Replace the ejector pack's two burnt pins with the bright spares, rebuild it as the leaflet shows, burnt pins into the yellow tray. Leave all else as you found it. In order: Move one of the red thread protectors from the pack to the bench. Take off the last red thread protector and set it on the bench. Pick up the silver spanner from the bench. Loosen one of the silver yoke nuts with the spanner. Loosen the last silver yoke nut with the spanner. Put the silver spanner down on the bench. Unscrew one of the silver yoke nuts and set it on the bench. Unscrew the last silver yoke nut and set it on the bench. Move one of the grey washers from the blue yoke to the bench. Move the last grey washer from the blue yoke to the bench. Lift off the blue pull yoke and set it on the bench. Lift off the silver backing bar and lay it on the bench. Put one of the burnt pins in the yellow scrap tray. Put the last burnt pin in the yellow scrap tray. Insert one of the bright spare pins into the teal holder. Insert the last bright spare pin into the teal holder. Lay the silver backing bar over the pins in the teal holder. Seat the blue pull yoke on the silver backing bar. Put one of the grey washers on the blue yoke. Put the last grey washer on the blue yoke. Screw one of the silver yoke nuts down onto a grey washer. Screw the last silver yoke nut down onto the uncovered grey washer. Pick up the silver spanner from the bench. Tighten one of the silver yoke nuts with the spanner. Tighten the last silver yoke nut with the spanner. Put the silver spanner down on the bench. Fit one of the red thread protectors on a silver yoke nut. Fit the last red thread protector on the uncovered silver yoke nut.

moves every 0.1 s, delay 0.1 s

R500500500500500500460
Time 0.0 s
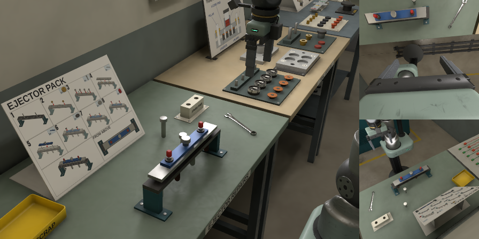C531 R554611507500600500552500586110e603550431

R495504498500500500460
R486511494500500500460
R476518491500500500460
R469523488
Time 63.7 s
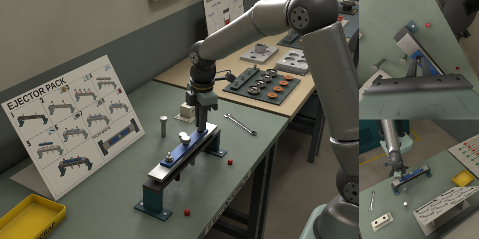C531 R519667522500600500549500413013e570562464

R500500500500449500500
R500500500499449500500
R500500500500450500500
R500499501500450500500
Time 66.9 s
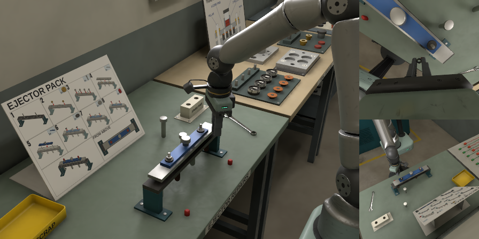C531 R531669515500600500485500599012e588558468

R513532492500534500500
R511536493500533500500e492507512
R509539495500531500500
R506539497500523500500
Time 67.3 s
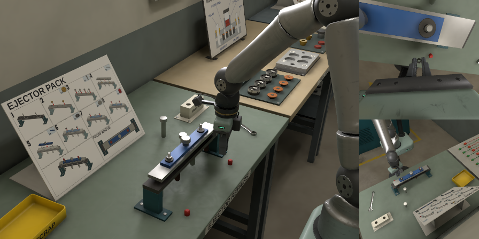C531 R536684512500600500536500593012e585559471

R503534498500513500500
R502524500500506500500
R501514500
R500508500
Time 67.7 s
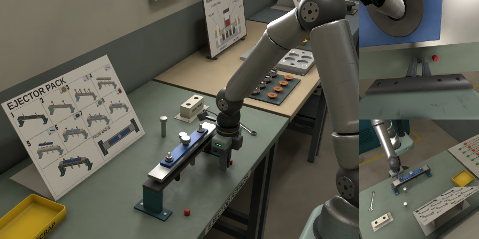C531 R538697512500600500552500585012e579565478

R500505500
R500503500
R500501500500500500515
hold
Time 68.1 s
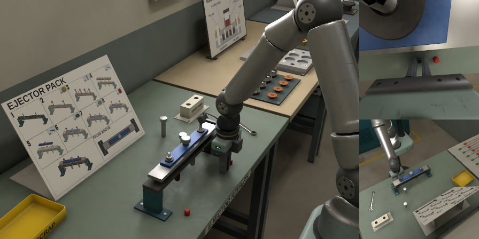C531 R538699512500600500552500585015e578566479

hold
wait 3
R500496500
R499490499500501500500
R497480494500509500500
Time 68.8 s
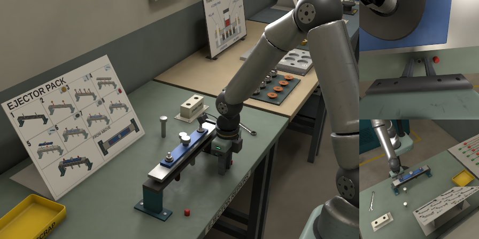C531 R538698512500600500552500585027e578566479

R494473488500518500500
R492472484500526500500
R491476482500532500500
R489479480500535500500
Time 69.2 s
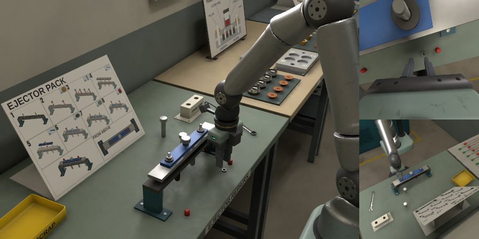C531 R535688507500600500572500570027e580560469

R488479479500535500500
R487480480500535500500
R485480480499536500500
R482480482499536500500
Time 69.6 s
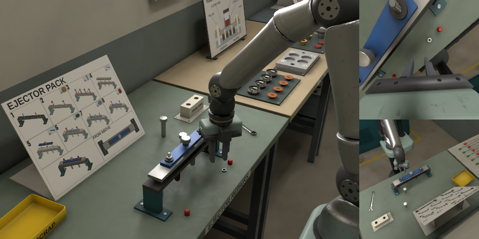C531 R530678498500600500597500523027e580556458

R480480485500535500500
R478482487500535500500
R476482489500535500500
R474483492500535500500
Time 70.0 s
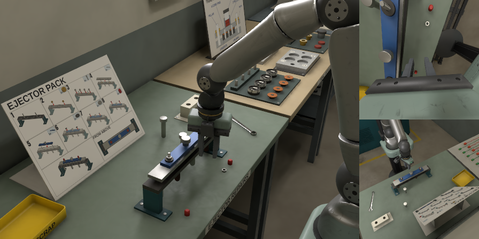C531 R522670491500600500595500469027e580554451

R474484494500536500500
R474486495500536500500
R474487495500535500500
R471487494500534500500
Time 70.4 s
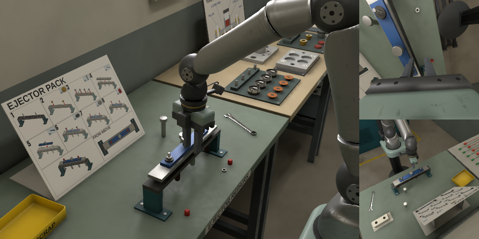C531 R510662488500600500565500424027e576555450

R470488494500531500500
R475494493500522500500
R484501493500513501500
R492505496e496503503
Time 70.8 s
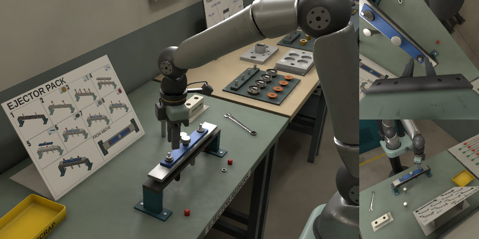C531 R498658485501600500526500403027e569557449

R497505499500501500500e498502504
R500504501
R500503499
R500502500
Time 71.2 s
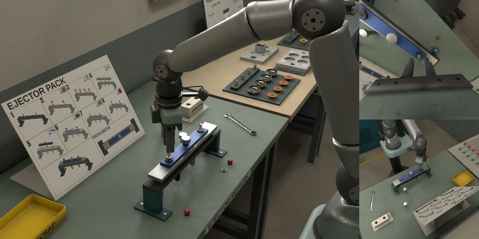C531 R496660484500600500521500402027e568558450

R500501500
hold
hold
R500504500
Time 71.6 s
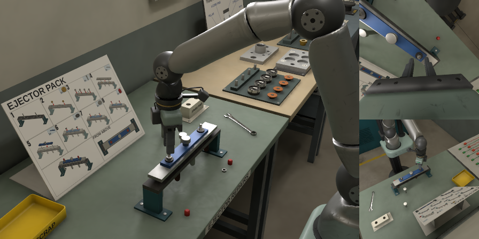C531 R496660484500600500521500402027e568559450

R500509500500501500500
R500512500
R500512500
R500511500
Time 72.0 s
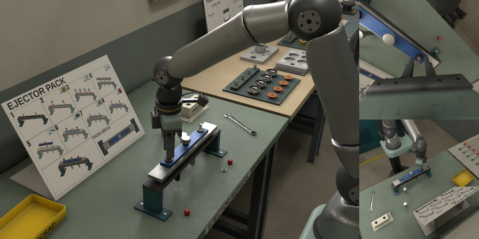C531 R496664484500600500520500402027e566559451

R500509500
R500506500
R500503500
hold
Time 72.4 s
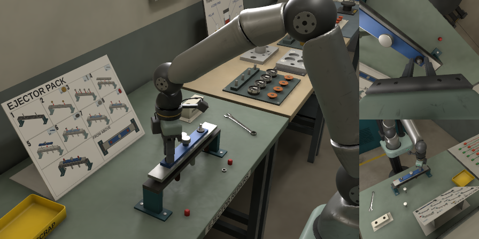C531 R496668484500600500520500402027e565560452

hold
R500500500500501500480
hold
hold
R500500500
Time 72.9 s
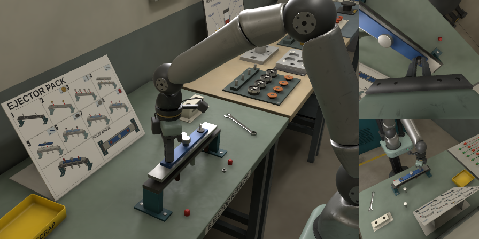C531 R496668484500600499520499402013e564560452

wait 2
R500500500500485500500
R500500500500469500500
R500500500500458500500
R500500500500452500500
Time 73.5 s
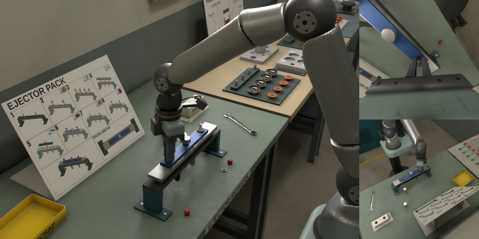C531 R496668484500600500542500409012e565560453

R500500500500450500500
R500500500500450500500
R500500500500450500500
R500500500499450500500e506501512
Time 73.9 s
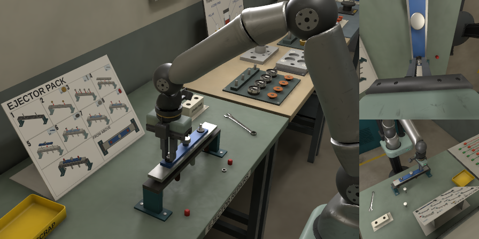C531 R496668484500600500593500462012e566560456

R500500500499450500500
R500500500500450500500
R500500500500449500500
R500500500500450500500
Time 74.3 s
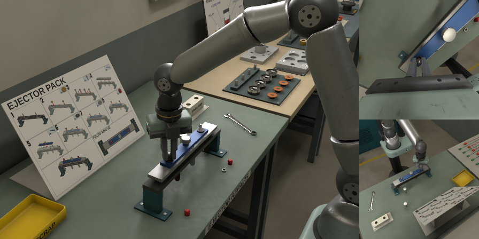C531 R496668484500600500593500537012e569561460

R500500500500450500500
R500500500500450500500
R500500500500450500500e505503514
R500500500500449500500
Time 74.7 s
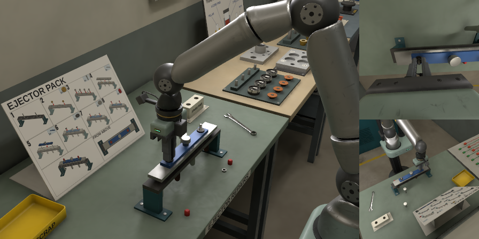C531 R496668484500600500540500591012e570561464

R500500500500449500500
R500500500500450500500
R500500500500450500500
R500500500500450500500
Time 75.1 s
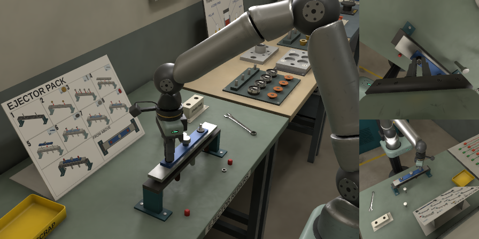C531 R496668484500600500464500593012e573563470

R500500500500450500500
R500500500500450500500e506508518
R500500500500450500500
R500500500499450500500
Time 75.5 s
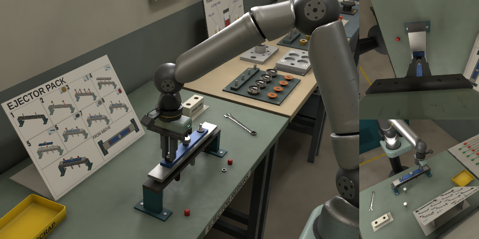C531 R496668484500600500409500542012e575565476

R500500500500449500500
R500500500500451500500
R500500500500461500500
R500500500500472500510
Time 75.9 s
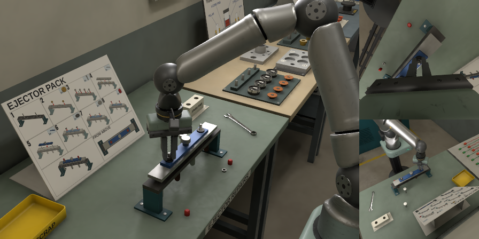C531 R496668484500600500405500468012e577569484

R500500500500485500508
R500501500500498500500
R500500499500515500500
R500500499500530500500
